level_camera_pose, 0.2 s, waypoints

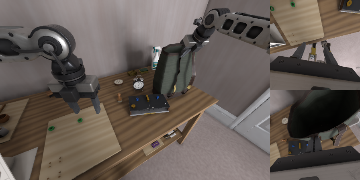R 273 179 563, -14 81 57, 97 0 24, 2. L -163 253 217, 0 100 0, 100 0 0, 61. Base. Head 0 38. Camera 1319, 0 61 79, 100 0 0
R568545391486581557597500524002 L459563304500600500600500500061 B500500500 E500500

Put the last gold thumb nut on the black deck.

R568545391486581557597500524000 E501500
